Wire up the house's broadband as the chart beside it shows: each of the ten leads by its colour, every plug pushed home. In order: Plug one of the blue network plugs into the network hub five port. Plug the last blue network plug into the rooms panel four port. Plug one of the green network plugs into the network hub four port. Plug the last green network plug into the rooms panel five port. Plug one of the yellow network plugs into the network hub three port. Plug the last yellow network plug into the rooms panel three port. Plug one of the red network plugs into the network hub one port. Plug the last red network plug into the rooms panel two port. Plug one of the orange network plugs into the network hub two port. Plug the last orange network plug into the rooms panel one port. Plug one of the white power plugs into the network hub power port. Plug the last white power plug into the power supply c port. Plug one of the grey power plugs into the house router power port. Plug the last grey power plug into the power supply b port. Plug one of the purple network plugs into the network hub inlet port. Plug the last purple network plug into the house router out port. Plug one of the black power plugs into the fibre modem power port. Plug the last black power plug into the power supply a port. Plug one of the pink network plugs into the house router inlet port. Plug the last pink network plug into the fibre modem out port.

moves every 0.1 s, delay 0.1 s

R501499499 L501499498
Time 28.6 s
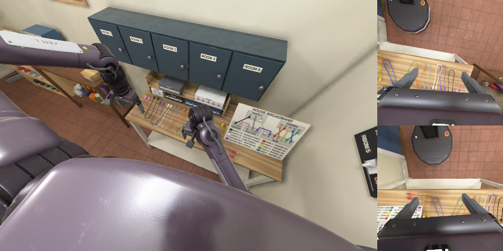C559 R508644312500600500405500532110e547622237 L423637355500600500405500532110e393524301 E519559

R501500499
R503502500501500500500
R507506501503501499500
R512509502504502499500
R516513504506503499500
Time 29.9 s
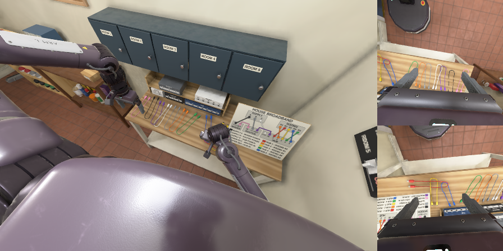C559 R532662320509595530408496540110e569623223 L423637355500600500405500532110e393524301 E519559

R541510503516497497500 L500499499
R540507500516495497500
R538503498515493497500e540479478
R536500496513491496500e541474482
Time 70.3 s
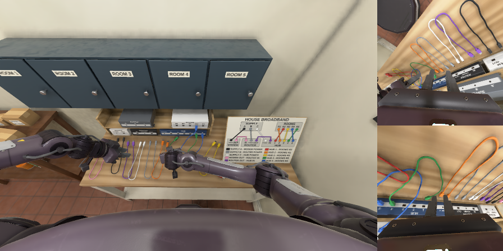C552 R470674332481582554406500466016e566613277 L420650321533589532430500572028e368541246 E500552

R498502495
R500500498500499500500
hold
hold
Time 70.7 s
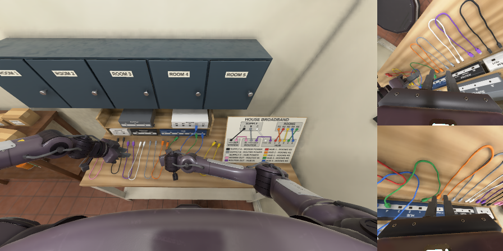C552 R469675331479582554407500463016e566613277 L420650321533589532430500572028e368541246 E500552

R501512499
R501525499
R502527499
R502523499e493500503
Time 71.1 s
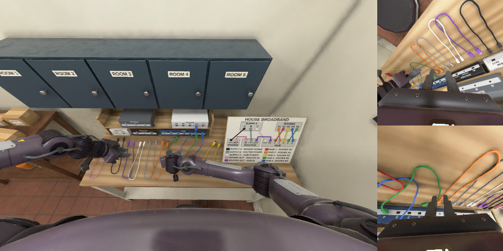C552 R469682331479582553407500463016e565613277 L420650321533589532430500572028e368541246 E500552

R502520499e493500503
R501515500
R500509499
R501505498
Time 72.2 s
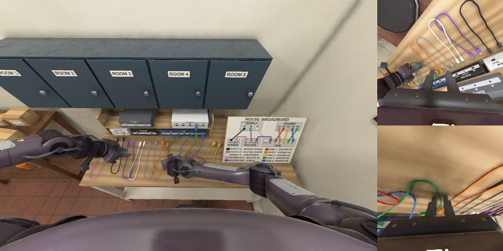C552 R469691331479582553407500463016e562613278 L420650321533589532430500572028e368541246 E500552

hold
hold
hold
hold
R511495495
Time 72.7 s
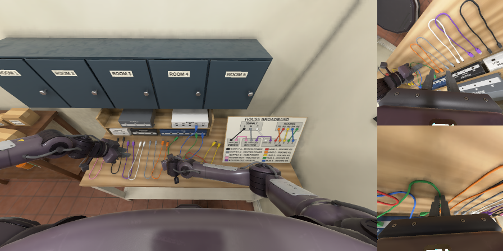C552 R469691331479582553407500463003e562613278 L420650321533589532430500572028e368541246 E500552

R522492489
R529493485 L501498498
R532496483
R532500483e529492496
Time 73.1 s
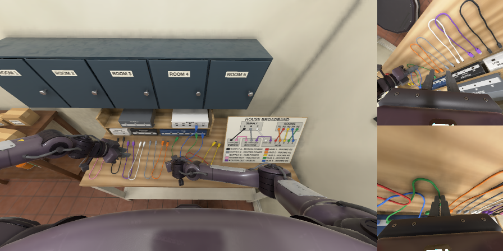C552 R477689327479582553407500463003e571612276 L420650321533589532430500572028e368541246 E500552

R529502485
R523503488
R518504490
R511504494
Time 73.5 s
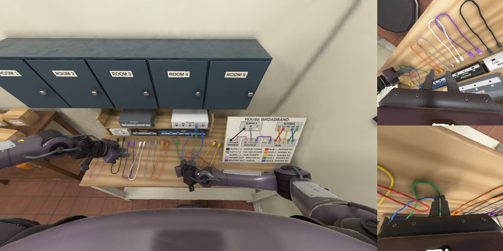C552 R489690321479582553407500463003e582609274 L420650321533589532430500572028e368541246 E500552

R506504497
hold
hold
hold
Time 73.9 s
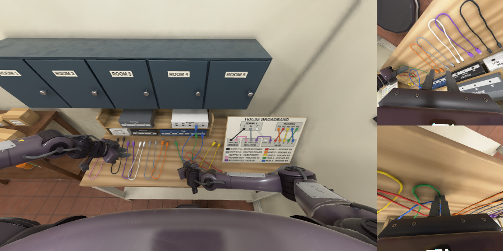C552 R492692319479582553407500463003e585609274 L420650321533589532430500572028e368541246 E500552

R501499499500500500515
R501500499500500500514
hold
R500499499
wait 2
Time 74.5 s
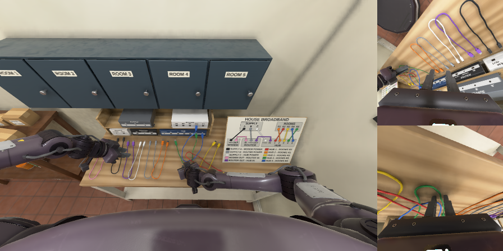C552 R492692319479582553407500463017e585609274 L420650321533589532430500572028e368541246 E500552

hold
hold
hold
hold
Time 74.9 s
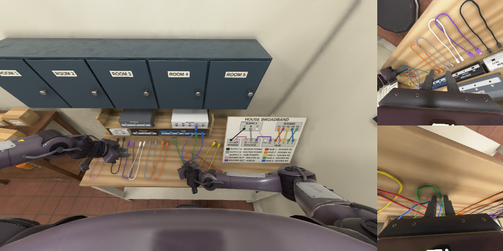C552 R492692319479582553407500463017e585609274 L420650321533589532430500572028e368541246 E500552

hold
R504488492
R506476486
R504475492
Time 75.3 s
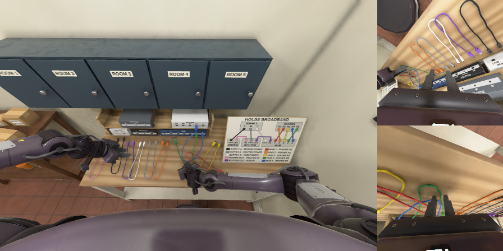C552 R493688317479582553407500463017e586608273 L420650321533589532430500572028e368541246 E500552

R499479504500501500511e503498501
R493484518500503500500
R487488530500503500500
R483492539500503500500
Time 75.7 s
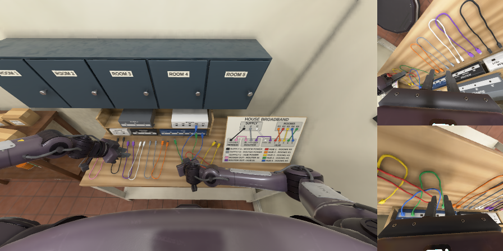C552 R491680322480582554406500465017e587607273 L420650321533589532430500572028e368541247 E500552

R482493544500504500500
R482493546500504500500e466505513
R482494545500504500500
R483494542500503501500
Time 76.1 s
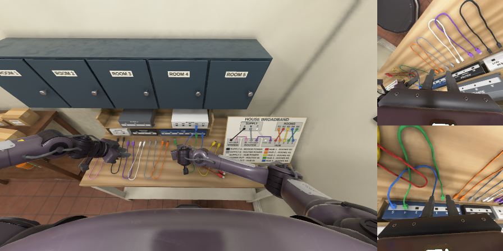C552 R483677341484582555404500471028e575611276 L420650321533589532430500572028e368541246 E500552

R486494534500502501500
R491495524501502500500
R494497514
R498498507
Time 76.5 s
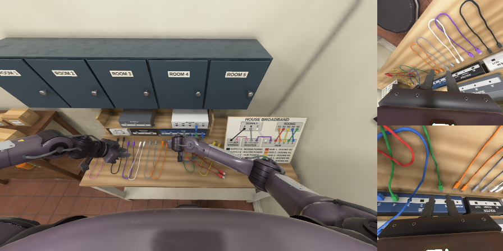C552 R478676355485582555403500474028e563610281 L420650321533589532430500572028e368541246 E500552

hold
R501499499
hold
R500501500
R499511505500499500500
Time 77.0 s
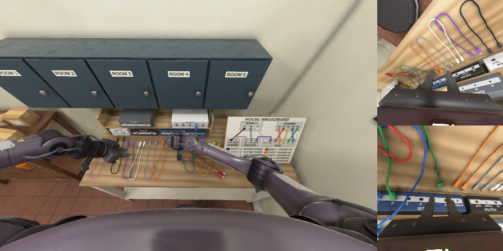C552 R477675356485582555403500474028e562610282 L420650321533589532430500572028e368541246 E500552

R497521510500497500500
R497525510500497500500
R498523508500498501500
R499518504500498501500
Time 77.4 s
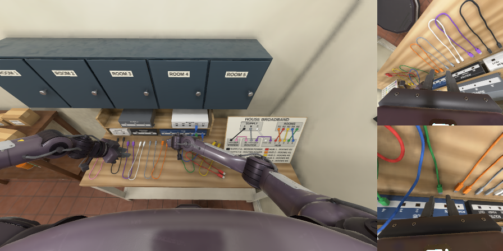C552 R476683360484582555404500471028e557610283 L420650321533589532430500572028e368541246 E500552

R500514501
R501510499e492497503
R501506499
hold
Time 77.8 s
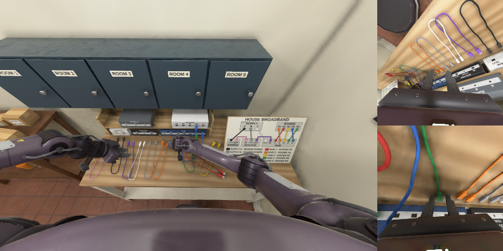C552 R475691361482582554405500469028e553609284 L420650321533589532430500572028e368541246 E500552

R501500499
R501500498500500500472
hold
R501499499
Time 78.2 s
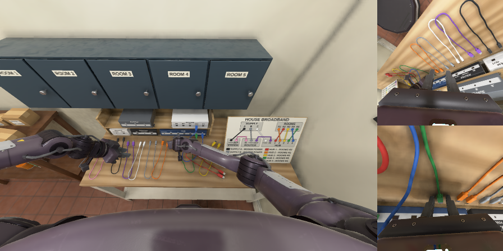C552 R475691361482582554405500469028e553609284 L420650321533589532430500572028e368541246 E500552

hold
hold
hold
hold
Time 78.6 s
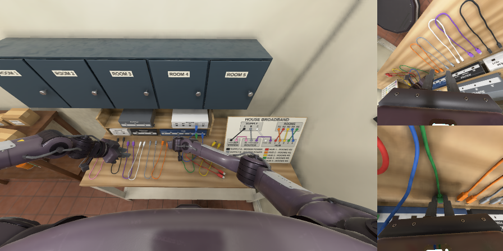C552 R475692361482582554405500469014e553609284 L420650321533589532430500572028e368541246 E500552

hold
R503483497501501500500
R505468494
R509462489500502500500
R512463483500504500500
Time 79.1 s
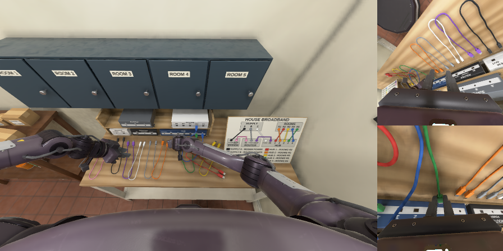C552 R476685360483582555405500470014e558609283 L420650321533589532430500572028e368541246 E500552

R517462477500506500500
R521462473500508500500
R527464475500509499500
R532467479500509499500
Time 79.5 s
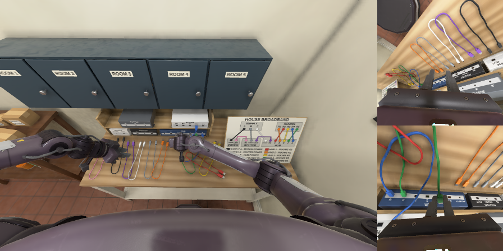C552 R483668351487582556402499478014e569611278 L420650321533589532430500572028e368541246 E500552

R539470485500509500500
R543475490500509500500
R545483498500509499500
R544491506501508499500e516500487
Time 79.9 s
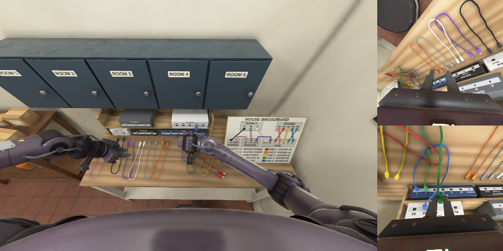C552 R499655344495582558400500491014e579615268 L420650321533589532430500572028e368541246 E500552

R539501516501505500500e514496494
R533509523500503500500e510495500
R526513526500502500500
R520512526500502500500
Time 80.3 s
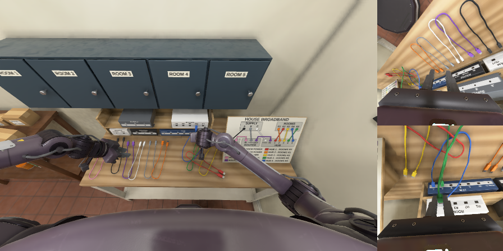C552 R515655351500581558400500500014e586614265 L420650321533589532430500572028e368541246 E500552

R512509522
R506504517
R503502510
R501500505
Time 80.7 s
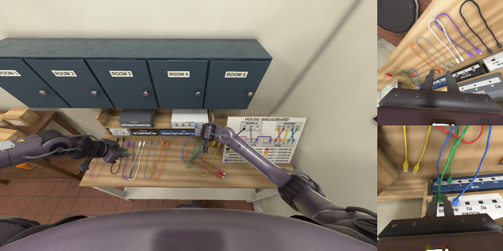C552 R521659361501581558400500501014e585612268 L420650321533589532430500572028e368541246 E500552

R500499502
hold
hold
hold
R501499502
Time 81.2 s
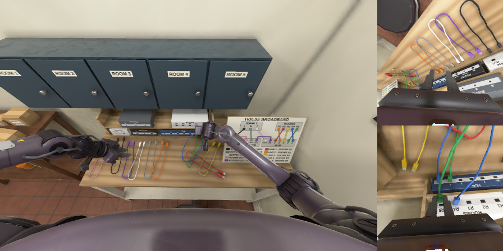C552 R521659363501581558400500501014e585612269 L420650321533589532430500572028e368541246 E500552

R501499505
R501499507
R501499507
R501499507
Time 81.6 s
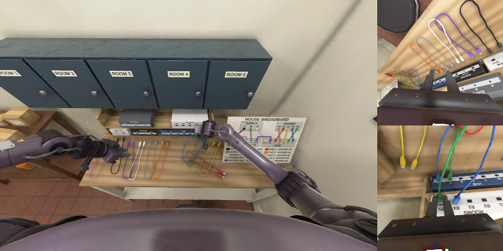C552 R521659365501581558400500501014e583612270 L420650321533589532430500572028e368541246 E500552

R501498508
R502499509
R501499510501500501500
R502499510
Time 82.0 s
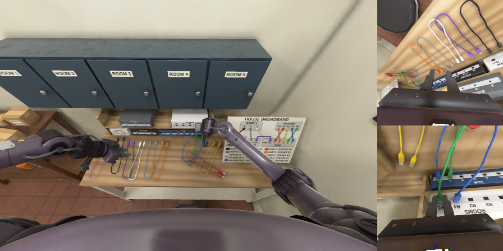C552 R521659369501582558400500501014e581611273 L420650321533589532430500572028e368541247 E500552

R502499510
hold
hold
R502499506
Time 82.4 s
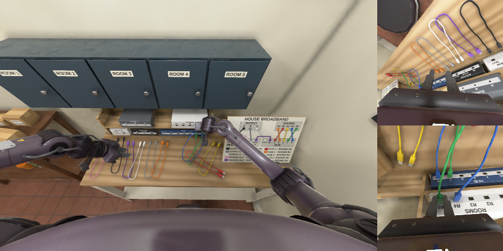C552 R521659370501582557400500501014e581612274 L420650322533589532430500572028e368541248 E500552

R502499505
hold
hold
R501499501501500500500
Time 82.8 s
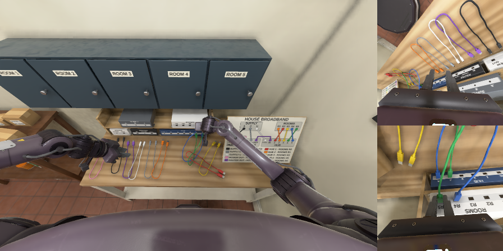C552 R521659370501582557400500501014e581612273 L420650321533589532430500572028e368541247 E500552

R501500499501500500514
R501500498500500500511
hold
hold
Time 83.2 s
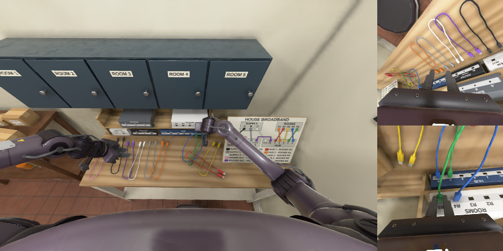C552 R521659368501582557400500501014e581612272 L420650321533589532430500572028e368541246 E500552

hold
hold
hold
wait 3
R501499499 Le498510495
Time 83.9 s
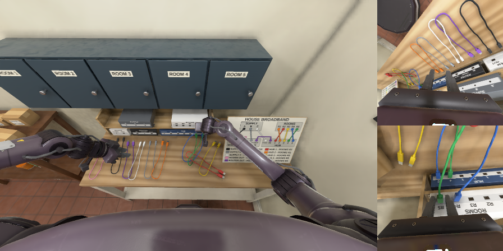C552 R521659368501582557400500501025e581612272 L420650321533589532430500572028e368541246 E500552

Le496520488
Le496522486
Le498520489
hold
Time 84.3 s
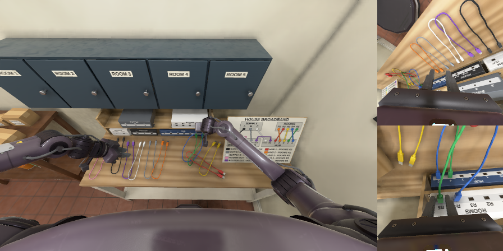C552 R521659368501582557400500501025e581612272 L420650321533589532430500572028e367549241 E500552

Le499513495
R501499499 L501499498500500500488
R502492492500499500500e499500501 L514503501501497500500e501537492
R504482483500498500500e505507490 L534508504501493499500e506567492
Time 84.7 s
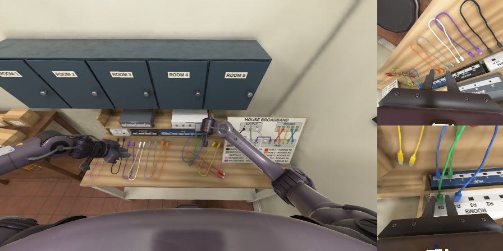C552 R521660368501582557400500501025e581612272 L420651321533589532430500572028e366552240 E500552

R510480476500496500500 L550510508502492498500e515578500
R515484471499494500500 L552512508502492499500
R522490466499492500500 L552511510502491499500
R527495463498490500500 L550511510502491499500
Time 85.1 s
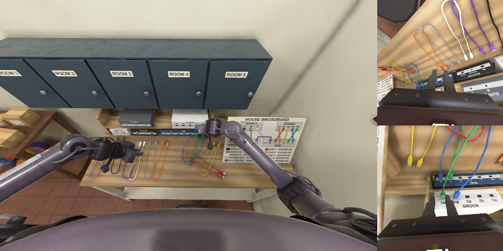C552 R524652359497582557400500495025e585614264 L438655324531588537423500563016e372580239 E500552

R531498462497487500500 L549512509502491499500
R534499463497486500500e528492469 L549512509503491499500
R537500464497485499500 L549512509503491498500
R538500466497484499500 L549512509502491498500
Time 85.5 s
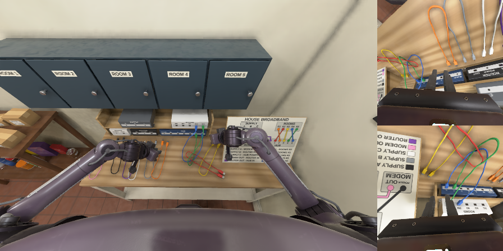C552 R537651343487584553403500477025e595614249 L459660329527586544415500552016e385601245 E500552

R539499467497484499500 L549512509502491499500
R539499468497484499500 L548512509503491499500
R539499471497484499500 L544511508503492499500
R539498475497484499500 L537510507503493499500
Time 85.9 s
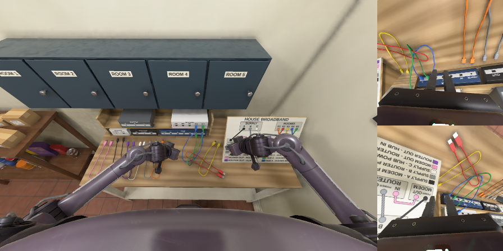C552 R553650329477586545411500454025e610601235 L480666333522584550409500540016e400613250 E500552

R536498480497485498500 L527507506502495499500
R532499486498486498500 L516505504501496499500
R524498491499489499500 L508503501
R516498494499493499500
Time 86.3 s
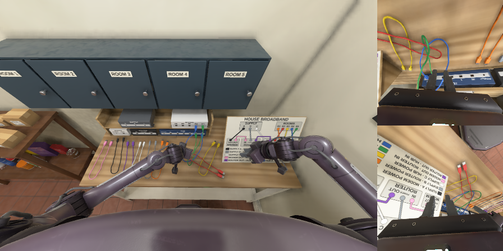C552 R569650320470588535424500435025e618588227 L493669336519582553405500533016e408616257 E500552

R507499496 L498499499501500500500
R502499498
R500499499500500500500
hold
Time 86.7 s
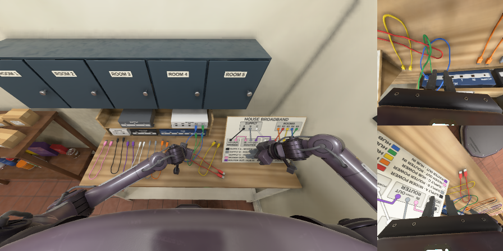C552 R574650319468589533428500430025e620586226 L494670336518582554405500532016e408616258 E500552

hold
hold
R498499499 L499500500
R497499499
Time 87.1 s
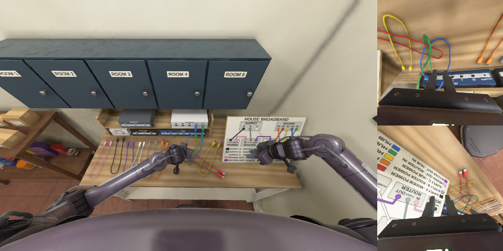C552 R574650319468589533428500430025e620586226 L494670336518582554405500532016e408616258 E500552

L499500500
hold
R499499498
hold
L499501499500498500500
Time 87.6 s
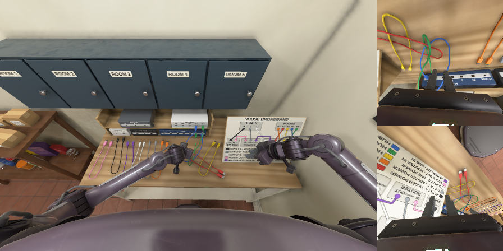C552 R573650319468589533428500430025e620586227 L494670337518582554405500532016e408616258 E500552

L498507499500490500500
L498513500500484500500
L498516499500482500500
L498516499500482500500
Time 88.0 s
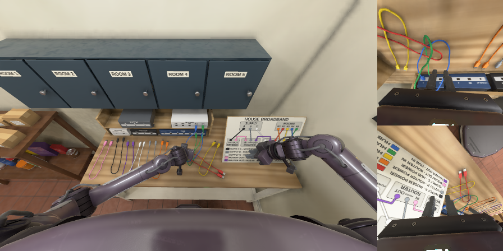C552 R573650319468589533428500430025e620586227 L494673337511582556402500519016e410616260 E500552

L498515498501483500500
R499499499 L498515498501485500500
L498516499500490500500e512501509
L499516499500495500500
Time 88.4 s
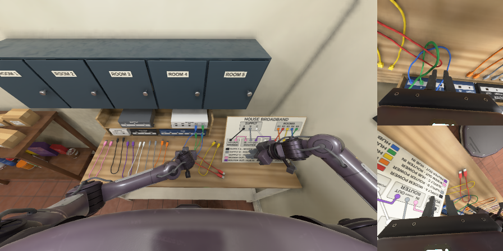C552 R573650319468589533428500430025e620586227 L493681336496582557400500492016e417617266 E500552

L499512499
L499507499
hold
hold
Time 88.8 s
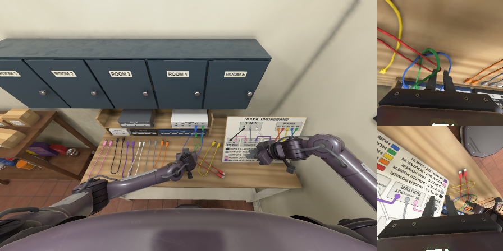C552 R573650319468589533428500430025e620586227 L493686337494582557401500489016e418617266 E500552

L500499499500500500484
hold
hold
hold
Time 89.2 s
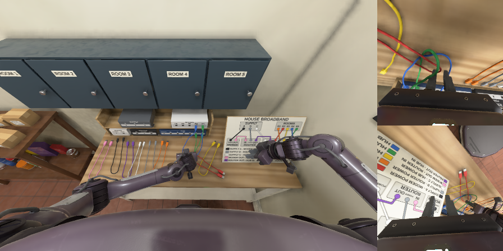C552 R573650319468589533428500430025e620586227 L493686337494582557401500489016e419617266 E500552

hold
hold
hold
hold
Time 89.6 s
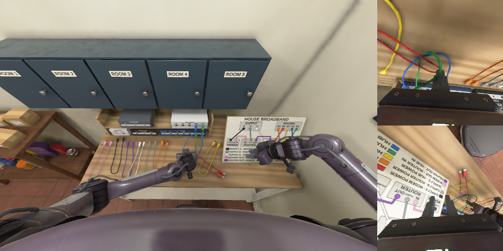C552 R573650319468589533428500430025e620586227 L493686337494582557401500489000e419617266 E500552

L499500499500500500540
L499500499500500500540
L499499499500500500540
L499499499500500500540
L499499499500500500540
L499499499500500500540
L499499499500500499540
L499500499500500499538
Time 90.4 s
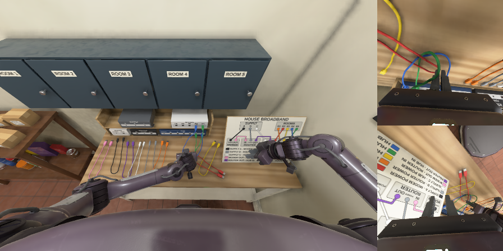C552 R573650319468589533428500430025e620586227 L493686336494582557401500489010e419617266 E500552

hold
hold
hold
hold
L500493500500500500492
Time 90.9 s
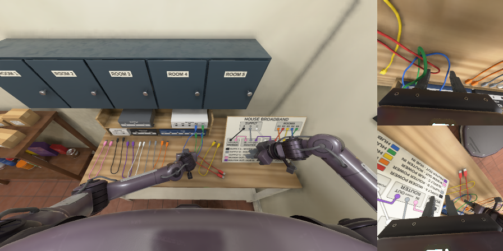C552 R573650319468589533428500430025e620586227 L493686336494582557401500489048e418617266 E500552

L500488499500500500467
L499491499
hold
hold
